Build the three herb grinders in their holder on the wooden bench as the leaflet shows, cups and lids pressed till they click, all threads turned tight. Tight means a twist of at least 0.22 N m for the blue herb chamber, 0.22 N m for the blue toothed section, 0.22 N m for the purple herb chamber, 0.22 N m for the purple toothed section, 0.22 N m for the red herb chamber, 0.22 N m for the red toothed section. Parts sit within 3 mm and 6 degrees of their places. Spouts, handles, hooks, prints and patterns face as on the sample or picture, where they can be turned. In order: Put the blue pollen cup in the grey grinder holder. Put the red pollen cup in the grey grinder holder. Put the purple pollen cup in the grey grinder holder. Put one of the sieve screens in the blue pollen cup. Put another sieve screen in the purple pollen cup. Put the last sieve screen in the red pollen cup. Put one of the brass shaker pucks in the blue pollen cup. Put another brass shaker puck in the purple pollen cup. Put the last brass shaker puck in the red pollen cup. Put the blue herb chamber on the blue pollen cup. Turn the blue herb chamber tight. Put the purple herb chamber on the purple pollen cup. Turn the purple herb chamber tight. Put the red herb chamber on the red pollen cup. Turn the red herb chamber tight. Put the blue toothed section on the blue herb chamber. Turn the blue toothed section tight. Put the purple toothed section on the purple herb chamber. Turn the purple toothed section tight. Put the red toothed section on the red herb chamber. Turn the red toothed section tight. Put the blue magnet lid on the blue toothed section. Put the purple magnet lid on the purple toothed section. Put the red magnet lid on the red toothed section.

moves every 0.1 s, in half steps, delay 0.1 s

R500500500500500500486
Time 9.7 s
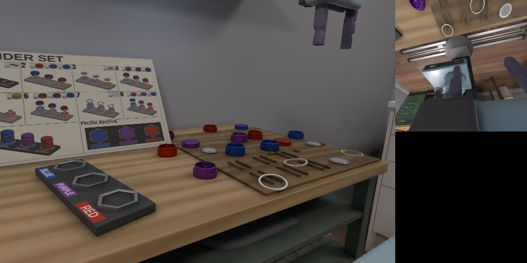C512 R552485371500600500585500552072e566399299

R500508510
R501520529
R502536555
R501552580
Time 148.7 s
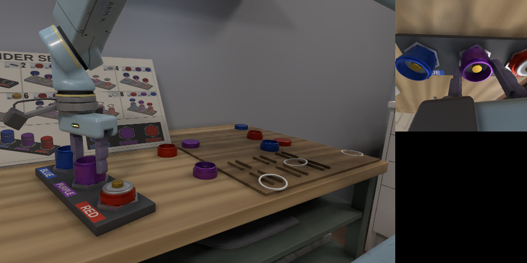C512 R448539364499600500581500441051e502456316

R516502513500572498500
R513502509500556498500
R511502508500546498500
R511502506500542498500
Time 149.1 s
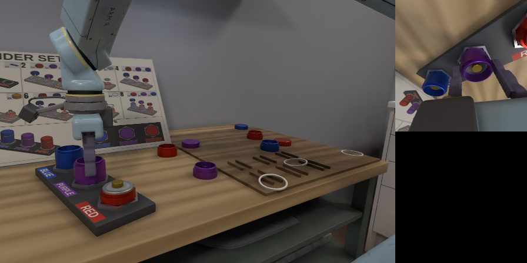C512 R450539366499600500537500407051e501458312

R511502506500540498500
R509502506500538498500
R509502504500538498500
R511502504500540498500
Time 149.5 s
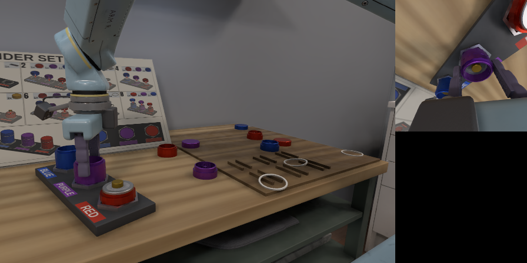C512 R452539367500600500507500400051e500460309

R511502504500540500500e494514487
R512502502500540500500e495514485
R510502502500540498500e494514487
R510502502500540500500e494514491
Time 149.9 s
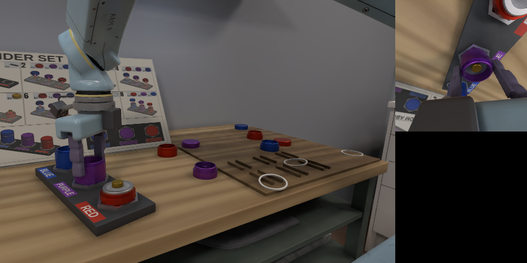C512 R454540367500600500477500403051e499462306

R510502502500540500500
R510502500500542500500
R510502500500540500500
R508502502500530500500
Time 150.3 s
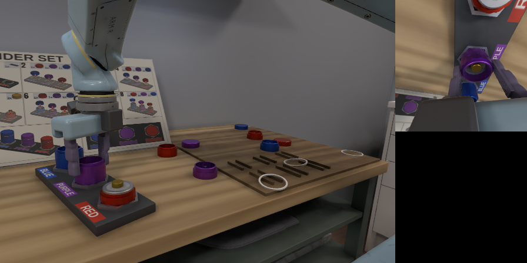C512 R456540366500600500450500413051e498465303

R500500500500500500500
hold
hold
hold
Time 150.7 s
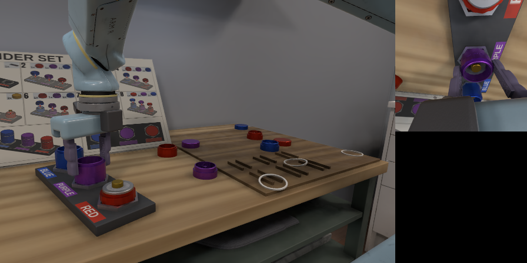C512 R456540366500600500445500417051e498465302

hold
R501500504500498500510
R503500505500498500508
hold
hold
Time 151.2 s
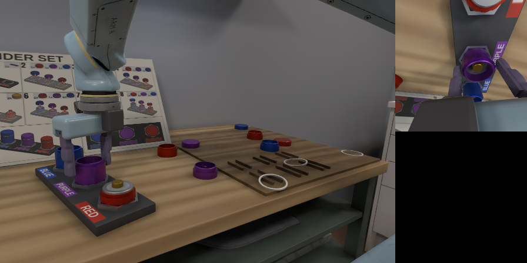C512 R457539366500600500445500416059e498465302

hold
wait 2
R500480500
R499458504500496500503
R501440516500474500500
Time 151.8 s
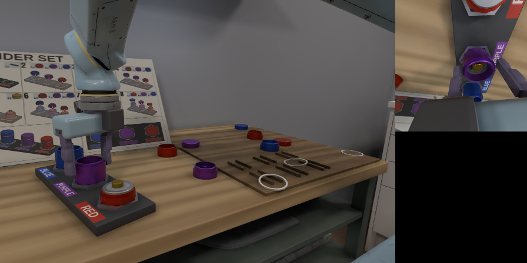C512 R457538366500600500445500416059e499464302

R502440533500450500500
R503462547500428500500
R502492553500414500500
R502510551498408500500
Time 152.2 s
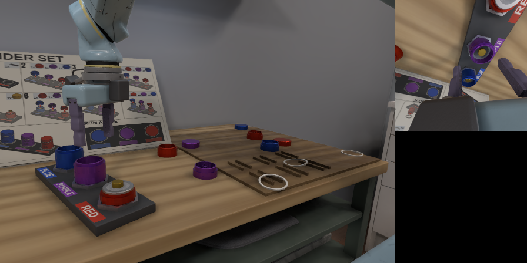C512 R457527373500600500476500403062e502455310

R505512550500408500500
R503510545500406500500
R505510540500406500500e512496553
R509512536500408500500
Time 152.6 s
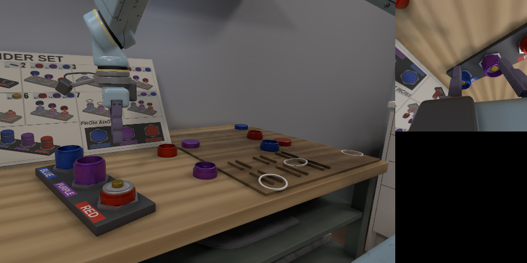C512 R458529383500600500544500410062e505452325

R512512535500408500500
R514510533500406500500
R517512530500406500500
R521512529500406500500
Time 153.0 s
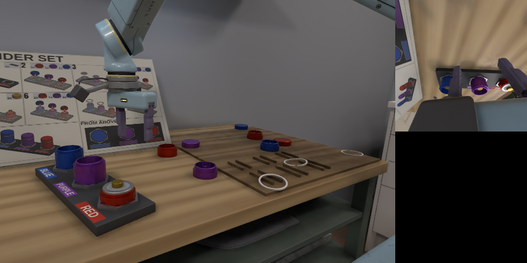C512 R460532391500600500592500460062e509450335

R525510529500408500500
R529510528500406500500
R533512529500406500500
R537510532500408500500e529488540
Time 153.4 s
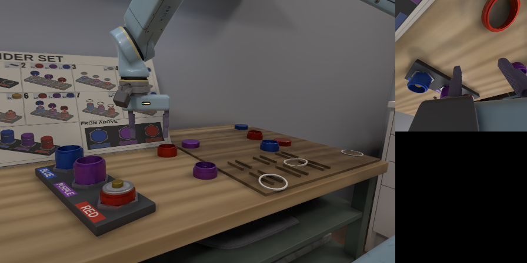C512 R465534398500600500596500529062e515447346

R541510532500406500500
R543512533500408500500
R542510537500414500500
R535506531500430502500
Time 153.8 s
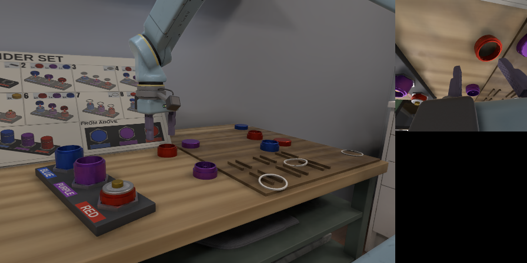C512 R473537405500600500554500584062e522445355

R524506523500450502500
R514504513500474500500
hold
hold
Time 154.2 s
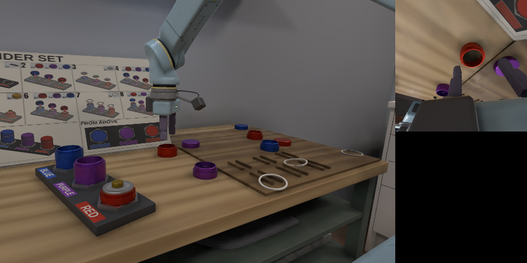C512 R479538410500600500518500598062e527444362

hold
R499512496
R500524492
R500532492
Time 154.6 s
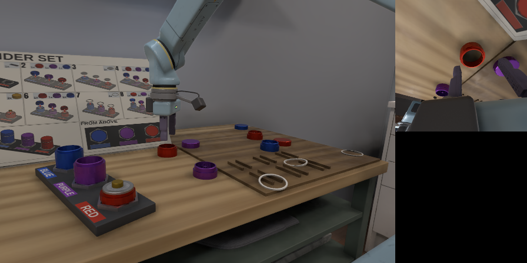C512 R479539410500600500518500598062e527445362

R500532498
R500528502
R502520502
R502510500
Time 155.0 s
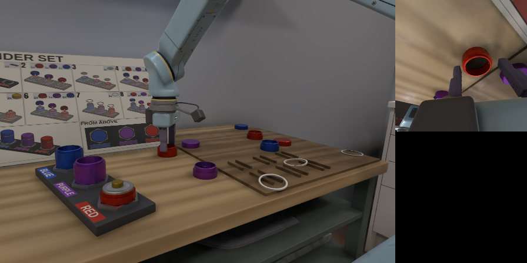C512 R479546409500600500518500598062e526448363

R500504500502500500460
R500500502502500500460
R500500502500500500460
R500498502500500500460
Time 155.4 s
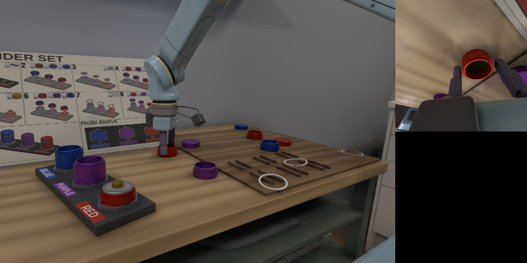C512 R479547410500600501518499598052e525448363

R500500500500500500490
R500500500500500500490
R500500500500500500490
hold
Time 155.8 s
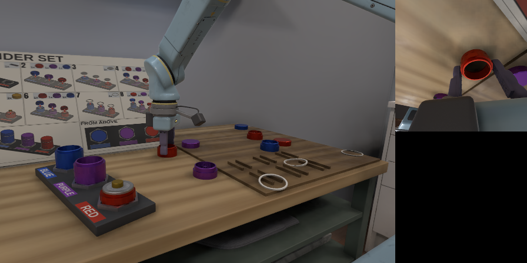C512 R479547410500600500518500598051e525448363

hold
hold
R501480494500492500500
R501462482500478500500
R504462456500448500500
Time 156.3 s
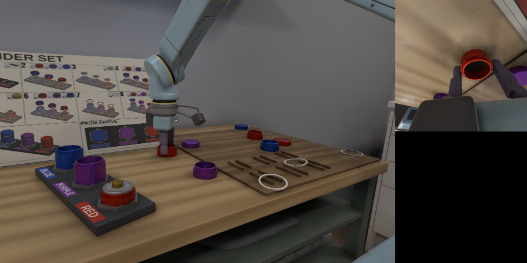C512 R479546409500600500516500599051e526447363

R507476434500420500500
R508480426500408500500
R506480428500406500500e524458480
R503482431500404500500e523466484
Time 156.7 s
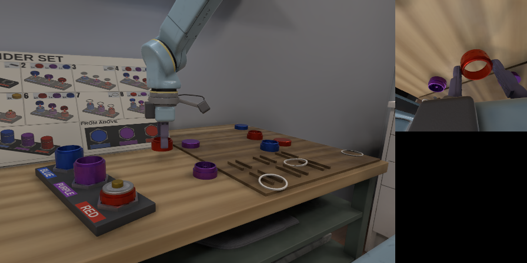C512 R481539397500600501465499594051e531438359

R503484433498404500500e525470488
R502484437498404502500e524474492
R497482440500406502500
R493482442500406500500
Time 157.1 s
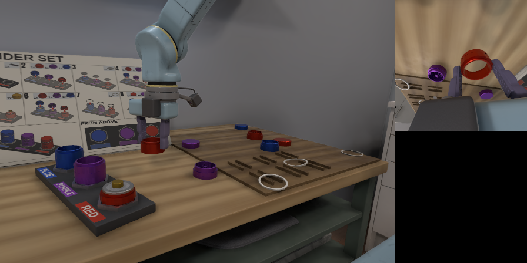C512 R482536383500600500411500547051e536431356

R491482443500404500500
R486484444500404500500
R483484442500406500500
R479482441500404502500
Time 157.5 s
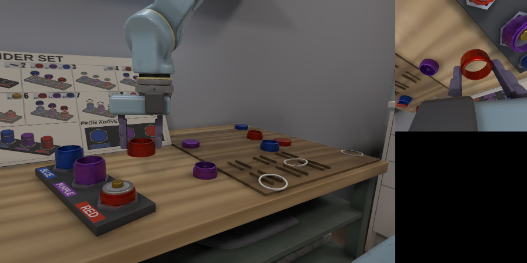C512 R480532370500600501403500477051e539428355

R477484441498406502500
R474488436498406500500
R471496437500410500500
R479508453500432500500e486518511
